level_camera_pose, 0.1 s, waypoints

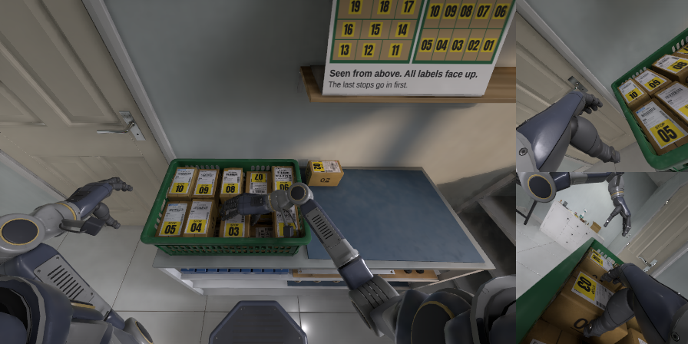R -68 613 299, -45 89 1, -89 -45 1, 92, tips 15 -8 124, 20 96 127, 4 102 125, -12 104 122, -28 101 104. L -382 472 272, 1 97 25, 1 25 -97, 90, tips 15 6 125, 21 -99 125, 4 -99 125, -13 -99 121, -28 -100 105. Base. Head 0 50. Camera 749, 0 77 64, 100 0 0
R483653325455589501411455501092t500500500i500500500m500500500r500500500l500500500 L404618318501597525501525403090t500500500i500500500m500500500r500500500l500500500 B500500500 E500500

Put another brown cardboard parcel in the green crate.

R482653325456590501410456501089t500503501i501505498m500498500r500495500l500497501 L405618318501597525500525403090i500500501 B500499500 E501500
